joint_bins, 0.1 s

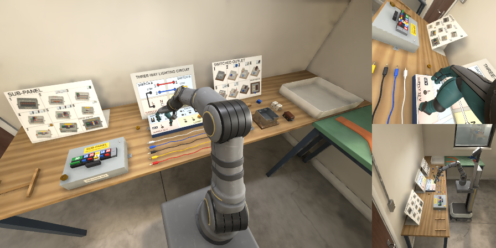R joints 12 22 13 98 35 40 -72, 536 76 146, -1 0 -100, 68 74 -1, 57, tips 12 4 104, 20 73 105, 5 74 105. Torso joints 559. Base. Camera 15 133 681, 64 -22 -74, -32 -95 0

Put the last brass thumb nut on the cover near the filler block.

114 136 123 115 118 124 148 180 128 128 128 128 128 128 128 128 128 128 128 128 128
